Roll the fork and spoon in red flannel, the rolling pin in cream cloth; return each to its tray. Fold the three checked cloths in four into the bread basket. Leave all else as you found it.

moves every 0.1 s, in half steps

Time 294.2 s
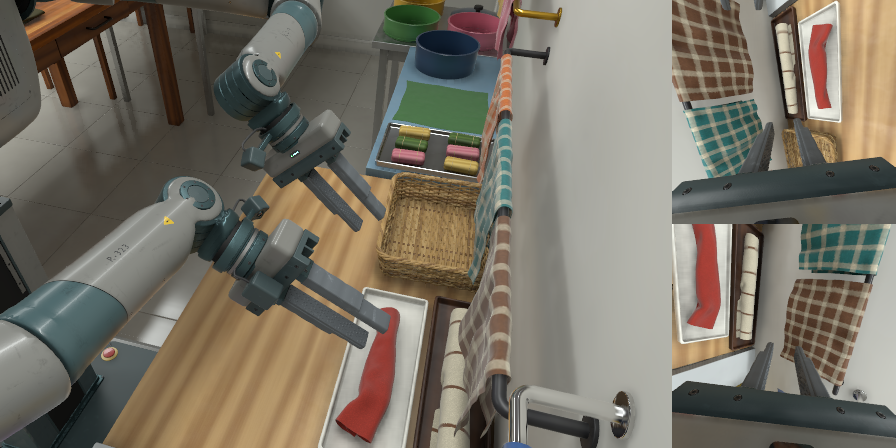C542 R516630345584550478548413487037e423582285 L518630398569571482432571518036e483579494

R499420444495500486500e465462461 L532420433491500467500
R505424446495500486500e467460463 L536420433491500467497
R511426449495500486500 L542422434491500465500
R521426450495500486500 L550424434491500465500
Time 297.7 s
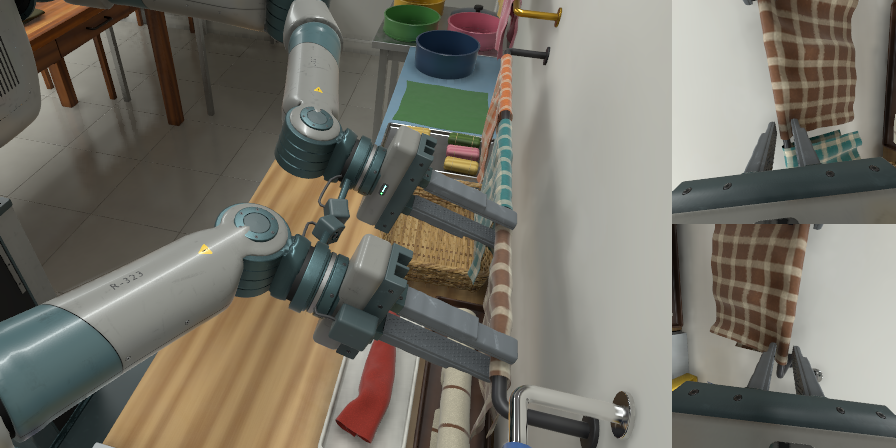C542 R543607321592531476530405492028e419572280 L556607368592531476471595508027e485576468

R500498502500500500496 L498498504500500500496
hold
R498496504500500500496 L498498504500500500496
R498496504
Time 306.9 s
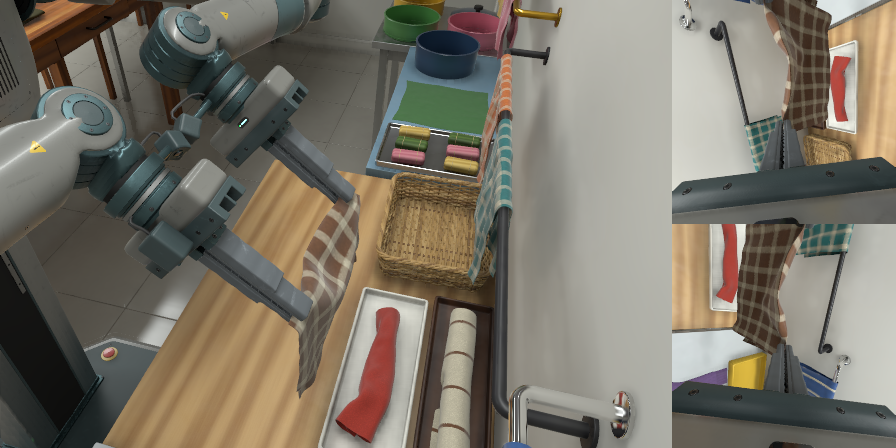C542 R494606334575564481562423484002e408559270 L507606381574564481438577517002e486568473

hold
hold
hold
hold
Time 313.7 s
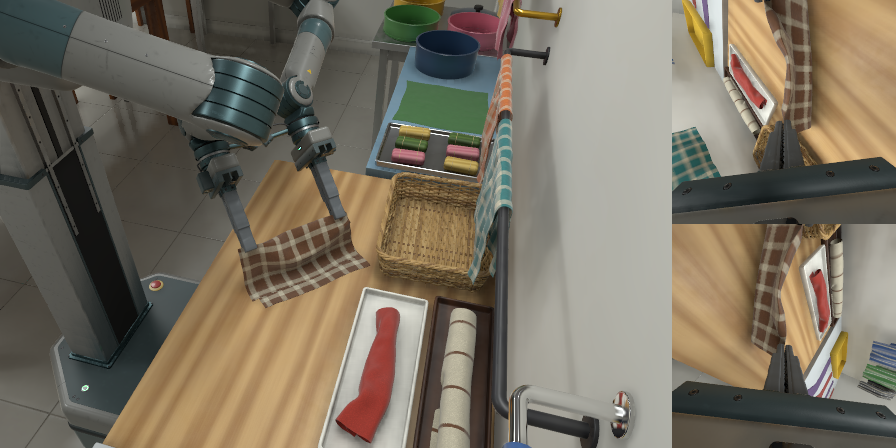C542 R464677426538565434533424444002e468587407 L506677451538565435467576556002e489608576

R465560553506500503500 L465560553504500502500
R467556553 L467556553506500503500
R467554551506500503500 L467554551
R469550549506500503500 L469550549506500503500
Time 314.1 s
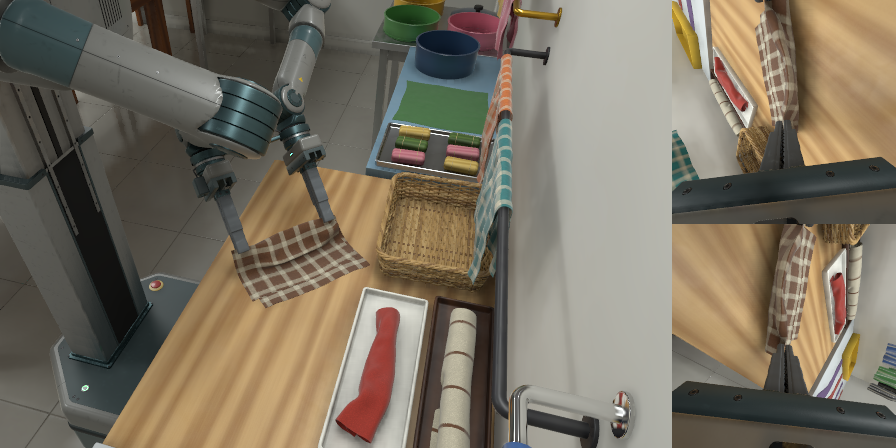C542 R459686434537567436534426442002e467598415 L501686459537567436466574558002e483613583

R470546545506500503500 L470546545
R474536540506500503500 L472536540506500503500
R479528532 L477526534
R482518526504500502500 L482518524504500502500
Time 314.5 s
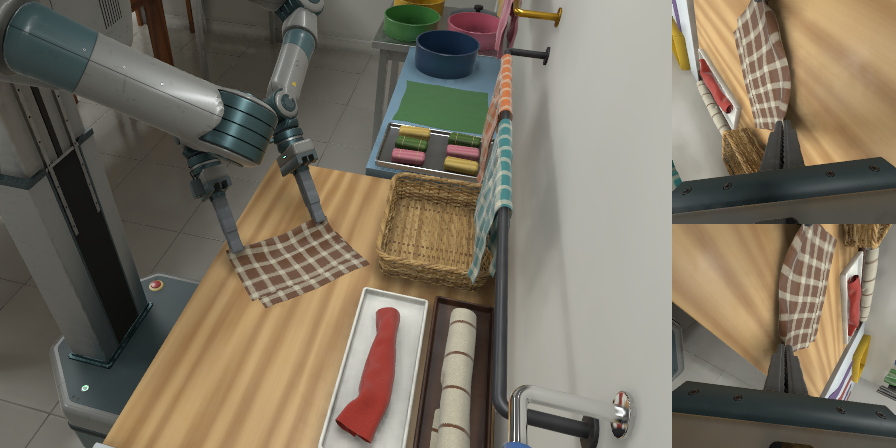C542 R454694443536569438535428440002e464605421 L496694468536570438465572560002e479615588

R486512519504500502500 L486512519504500502500
R491506511
Re501496506
hold
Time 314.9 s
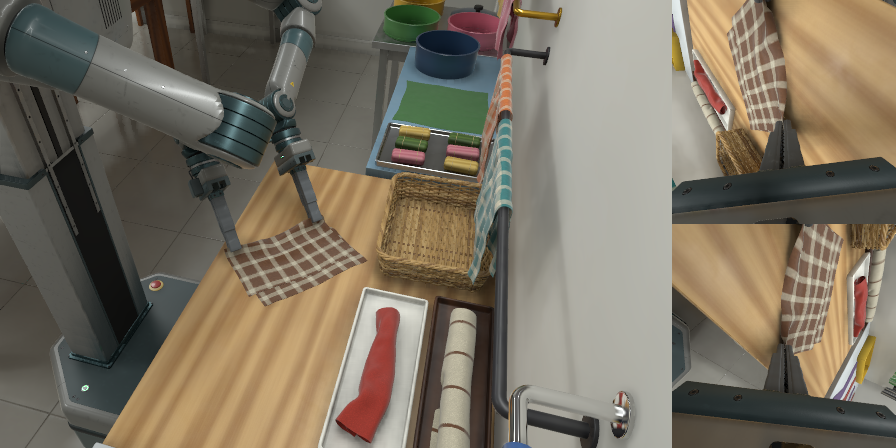C542 R452696446535571439536429439002e464607422 L495696470536571439464571561002e478615589

hold
hold
hold
R496500498
R496500496 L498500496
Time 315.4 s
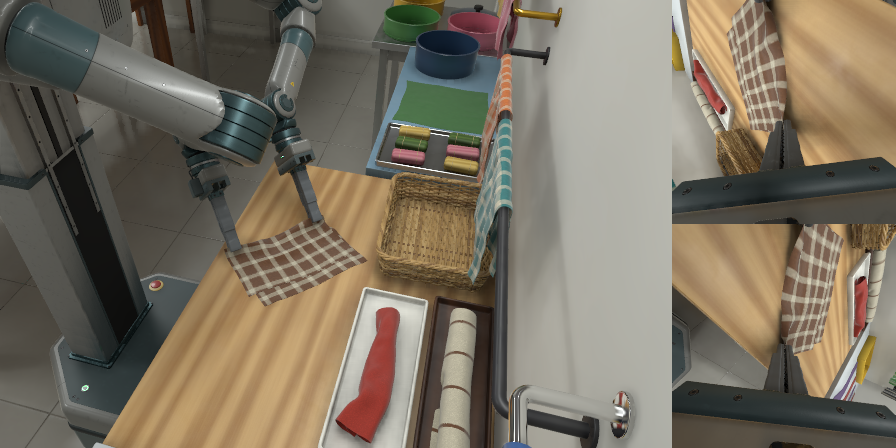C542 R452696446535571439536429439002e464606423 L495696470536571439464571561002e478615589

hold
hold
hold
R498498498
R498490498e502490498 L496490500e504488496
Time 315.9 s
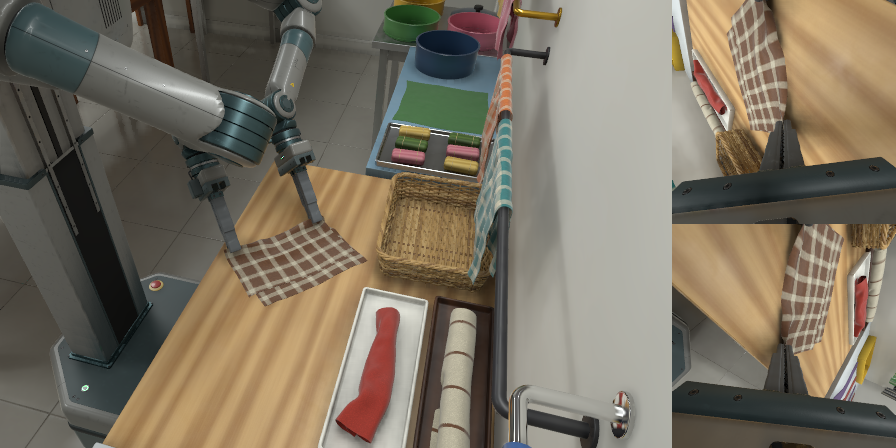C542 R452696445535571439536429439002e464606422 L495696470536571439464571561002e479615589

R498476498e502476498 L496476500e504474496
R498458498e502458498 L498456500e506456499
R496442500e502446496 L498442500e506446499
R496436500e502442496 L498436500e504442500
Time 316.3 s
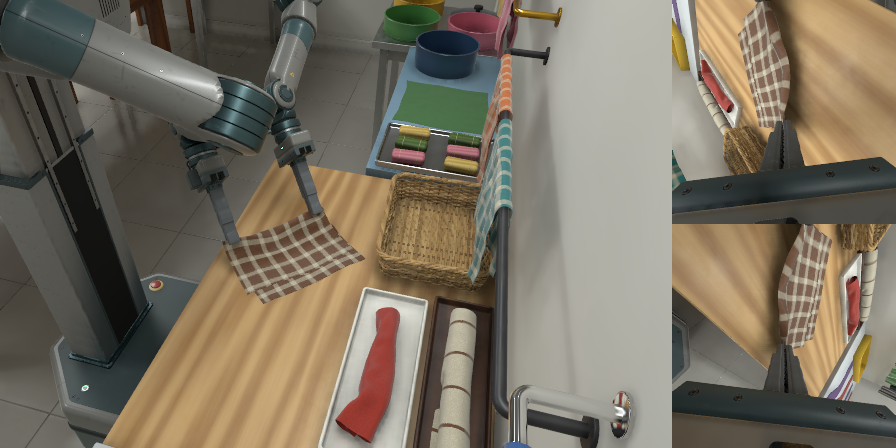C542 R452690445535571439536429439002e464601422 L495690470536571439464571561002e479609589

R498440500e502444496 L496442498e502444498
R498446498e500446498 L498446498e502446498
R498448498e500448498 L498448498e502448498
R498454498e500450500 L498454500e500450498
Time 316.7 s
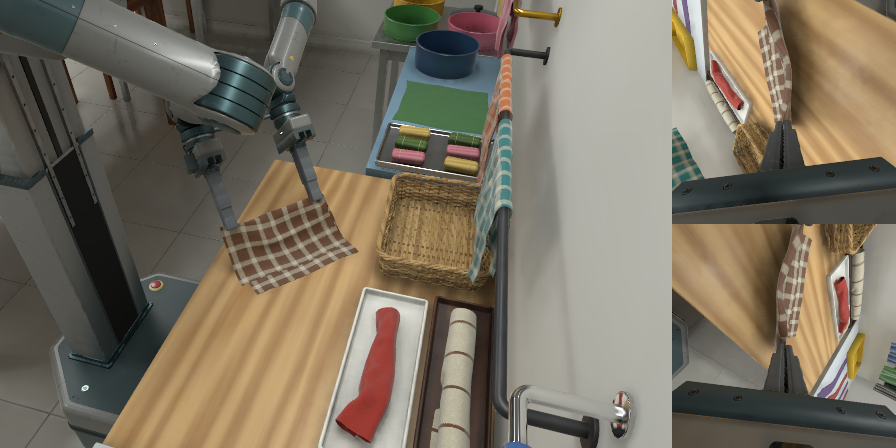C542 R452679445535571439536429439002e464591422 L495679470536571439464571561002e479600589

R498466498e498460502 L498466500e498460496
Le498476496
hold
hold
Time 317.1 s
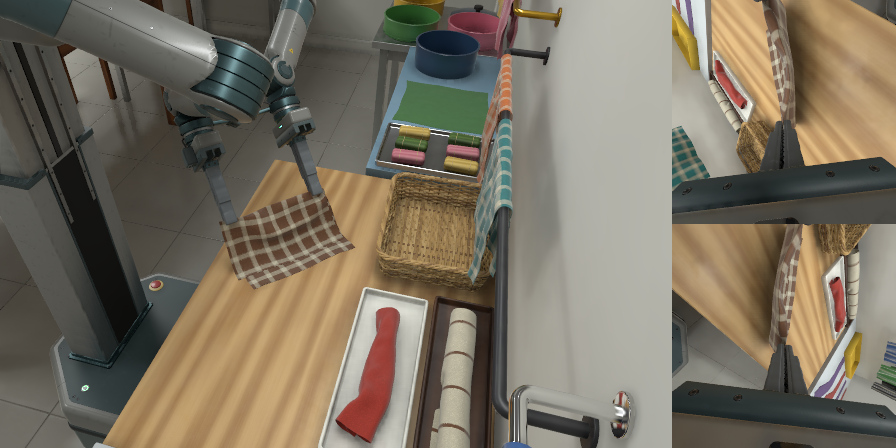C542 R452676445535571439536429439002e464586422 L495676470536571439464570561002e479595589

R498498500
hold
hold
R494484497506494503500 L490482503504494502500
R495470493510488505500 L483468511510488505500
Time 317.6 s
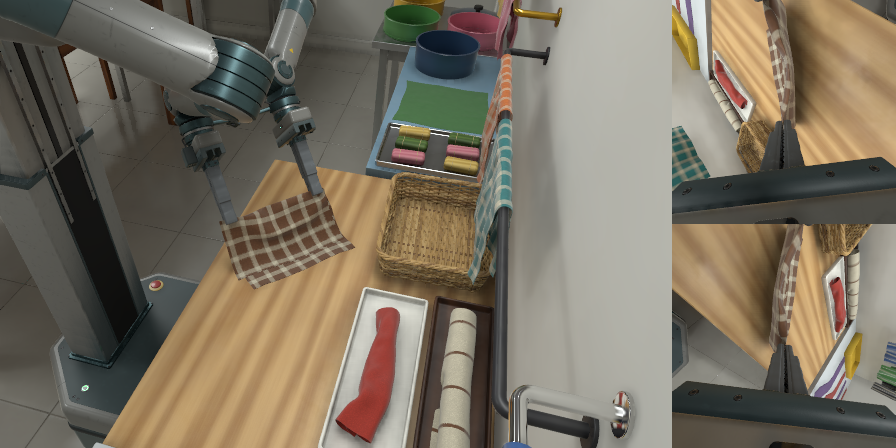C542 R452675445536571439536430439002e464586422 L495676470536571440463570561002e479595589

R493454491515482509500 L474452518515482509500
R491446489517478512500 L468446521519478512500
R489442491521474516500 L462440525521474516500
R487440491520472518500 L457440528522472518500
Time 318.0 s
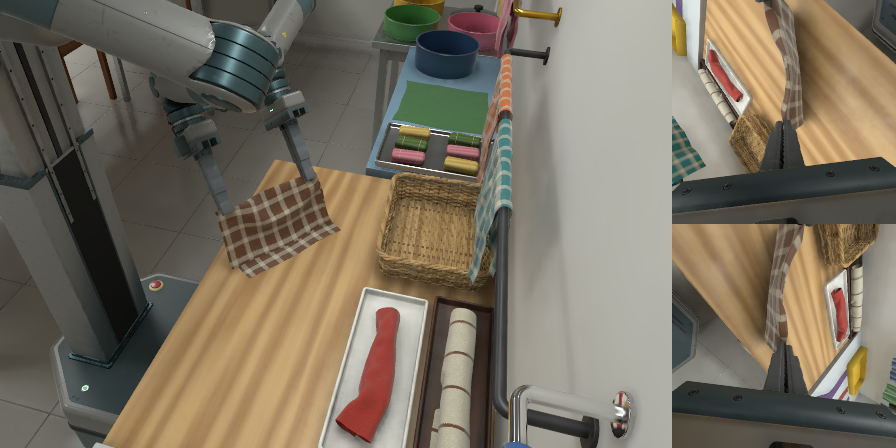C542 R451667444537579452549439438002e467576413 L490667474538579451451562562002e483591586

R485444493522472518500e510412429 L453442530522472518500
R482450494520472518500e504416430 L451450532522472520500e530478457
R482460496518472520500 L449460532520474520500e524484456
R482470498518474520500 L449470530518474520500e520490458
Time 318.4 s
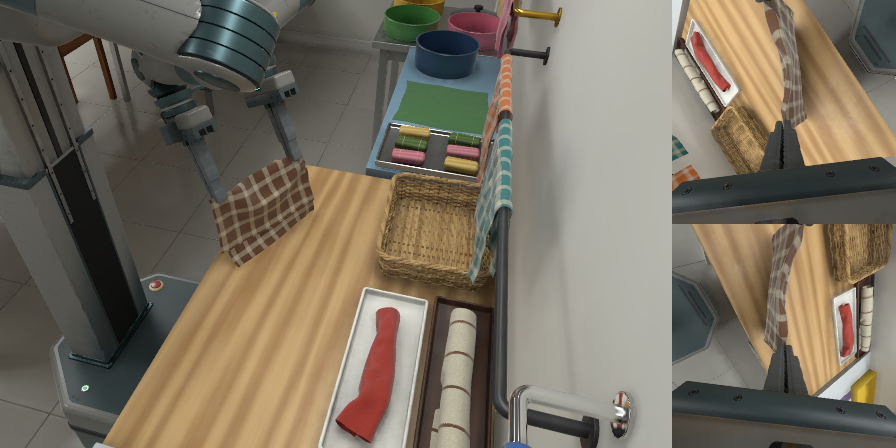C542 R449659443536587467563451440002e468562402 L483659479535587466437549560002e487588580

R482476500516474520500e481460420 L447478527518474520500
R482480502516474522500e470476409 L445482527516474522500
R480484504514474521500 L443484527516474522500
R480486504514474521500 L441484527516474522500
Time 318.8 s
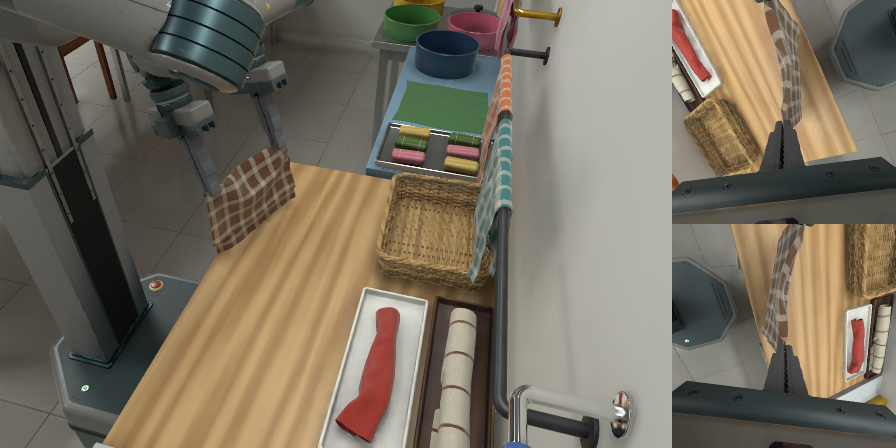C542 R446655443527595482579467448002e465557388 L473655484527594481421533552002e489588574

R477488506514474521500e472474431 L439488529514474521500
R475488506512476521500e468486429 L437490528514474521500
R473492506512476523500e468488435 L435492526512476523500
R473496506510476521500e478480454 L436496522510476523500
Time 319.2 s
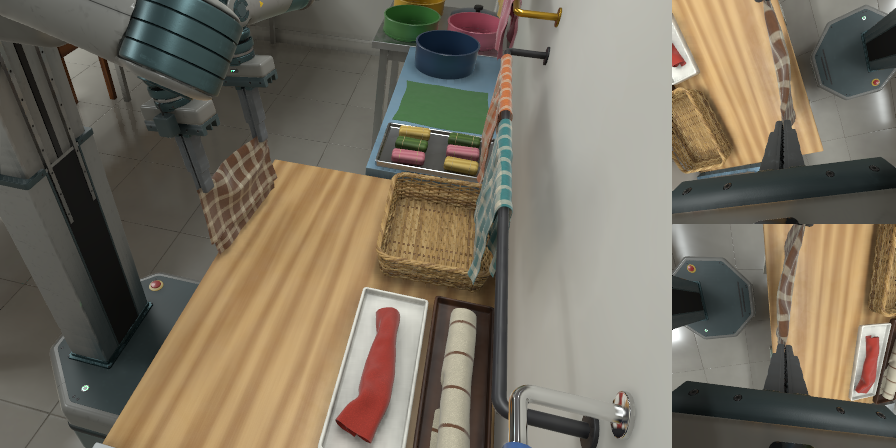C542 R442653444516598492589482459002e460553378 L463653489517598492411519541002e489591570

R469508505510476523500 L430508522510476523500
R467522507508476523500 L426522521508476523500
R471538507506480521500e484526478 L436538518508480521500
R478552504505486514500e478554478 L453552514505486514500
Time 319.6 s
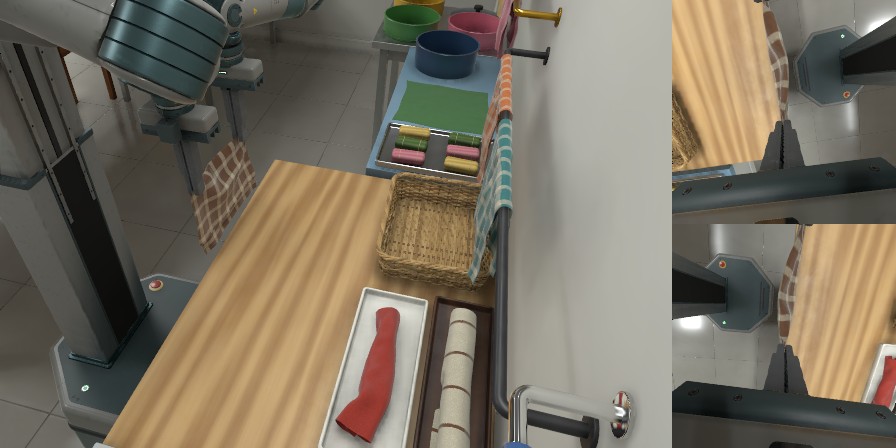C542 R437656445504600499596496472002e458553374 L451656492504600499404504529002e486596568

R490562501503492508500e478564482 L477562506503492508500
R500566498e477564484 L496566500
R510568497e472570481 L510568497500498502500
R518568496e470568481 L518568496
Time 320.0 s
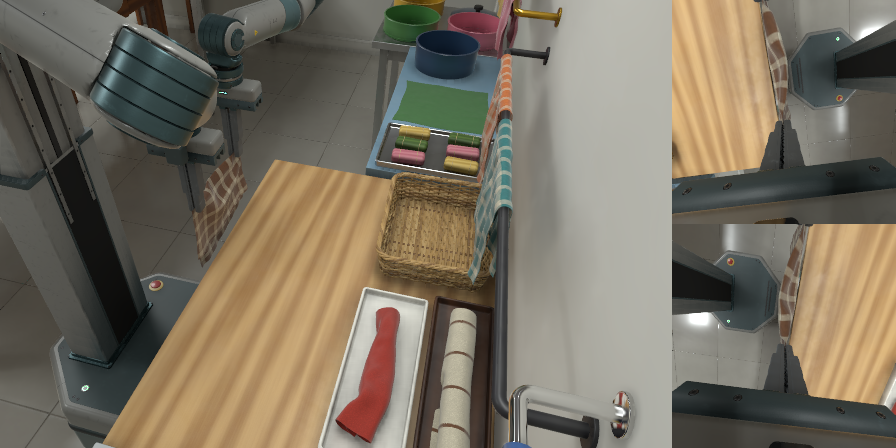C542 R437668445500600500597500475002e454564371 L449668493500600500403500525002e482602570

R529568491500500502500 L531568493500500502500
R541566488502500502500 L541566490500500504500
R551562487501500506500 L554562485499500506500
R560558485503500506500e490520497 L558558483501500508500
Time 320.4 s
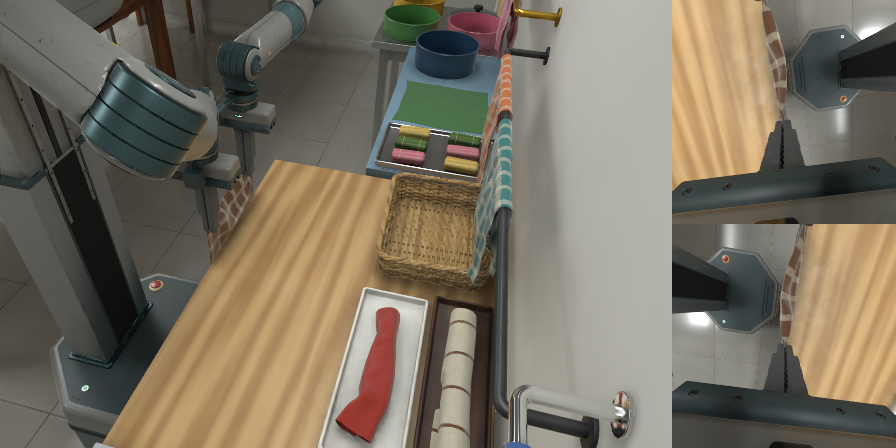C542 R443679443498600501597503475002e451571369 L456680491498600501403497525002e481603572

R564554484503500510500e486528495 L562554482501500510500
R564550484505500512500 L564548482503500512500
R566544482505500514500 L566542482503500514500
R566538482505500514500 L568536482505500516500
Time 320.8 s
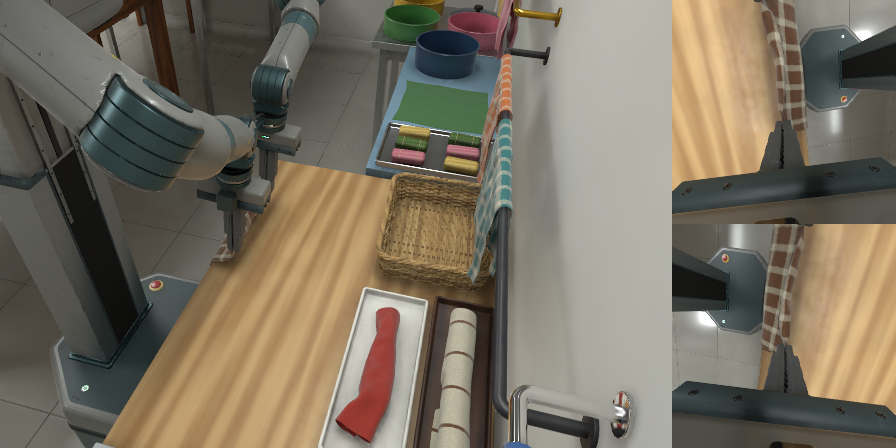C542 R455689440490599503596511475002e450575369 L467689488490599503404489525002e482603569

R564530484505500516500 L566530484505500516500
R562524485504500518500 L564524484505500516500
R562516483504500518500 L560518485504500518500
R558512485506500519500 L558512483504500518500
